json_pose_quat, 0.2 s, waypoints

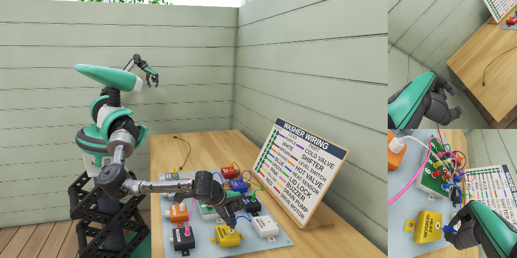R 252 -738 80, 27 -33 -90, 77 64 0, 3, tips 17 34 124, 16 58 126, 7 45 63, -10 43 56, -22 42 51. L 423 386 380, 0 -1 -100, -85 52 0, 16, tips 15 -25 124, 16 -68 125, 7 -43 74, -10 -40 65, -21 -39 60. Base. Camera -155 -1183 594, 48 82 -32, 86 -51 0
{"right": {"position": [0.252, -0.738, 0.080], "rotation": [0.198, 0.417, 0.882, -0.093], "gripper": 0.003, "thumb": [0.017, 0.034, 0.124], "index": [0.016, 0.058, 0.126], "middle": [0.007, 0.045, 0.063], "ring": [-0.010, 0.043, 0.056], "little": [-0.022, 0.042, 0.051]}, "left": {"position": [0.423, 0.386, 0.380], "rotation": [0.003, 0.488, -0.873, 0.003], "gripper": 0.016, "thumb": [0.015, -0.025, 0.124], "index": [0.016, -0.068, 0.125], "middle": [0.007, -0.043, 0.074], "ring": [-0.010, -0.040, 0.065], "little": [-0.021, -0.039, 0.060]}, "base": [0.000, 0.000, 0.000]}

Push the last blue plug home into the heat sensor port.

{"right": {"position": [0.257, -0.735, 0.074], "rotation": [0.197, 0.417, 0.883, -0.092], "gripper": 0.000, "thumb": [0.018, 0.043, 0.122], "index": [0.017, 0.050, 0.123], "middle": [0.007, 0.045, 0.064], "little": [-0.021, 0.041, 0.051]}, "left": {"gripper": 0.015, "thumb": [0.016, -0.026, 0.124], "index": [0.015, -0.069, 0.125], "middle": [0.006, -0.043, 0.074]}}
